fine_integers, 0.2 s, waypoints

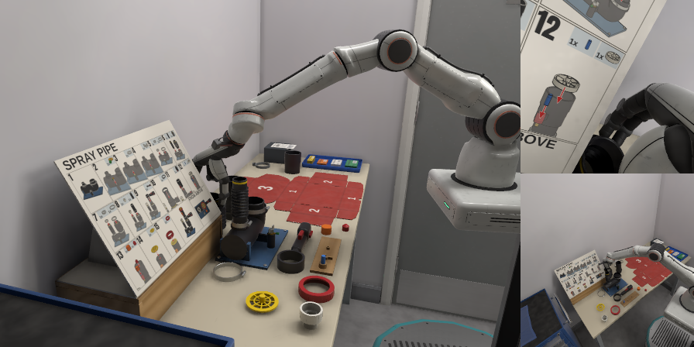R 858 60 123, 0 0 -100, 86 -50 0, 73, tips 21 20 176, 34 114 178, 9 114 178, -14 57 94, -31 56 84. Base. Camera 573 1182 586, 11 -94 -32, -99 -12 1
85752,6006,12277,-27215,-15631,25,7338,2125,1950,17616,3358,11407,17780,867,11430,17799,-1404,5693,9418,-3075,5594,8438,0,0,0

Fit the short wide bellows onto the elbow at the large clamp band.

85747,6081,12325,-27214,-15636,26,6103,2116,2309,17613,3358,10907,17780,864,10542,17800,-1409,5685,9419,-3049,5596,8445,0,0,0
